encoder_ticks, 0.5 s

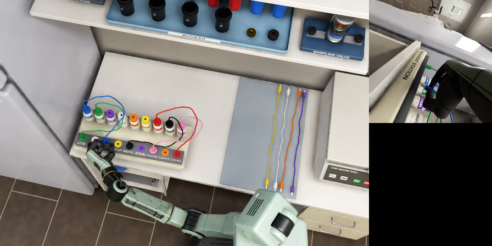R joints -73 28 85 -59 -52 -22, 475 625 846, 96 -11 -26, 15 98 12, 2, tips 24 40 128, 25 67 130, 8 55 73, -14 52 66. Torso joints 440. Base. Camera -177 210 2530, 41 4 -91, 6 -100 -2
1217,2362,3017,1376,1462,1792,2,24,40,128,25,67,130,8,55,73,-14,52,66,440,0,0,2048

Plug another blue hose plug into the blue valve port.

1239,2365,3009,1392,1481,1783,0,26,52,123,27,55,124,8,54,74,-14,52,67,440,0,0,2048
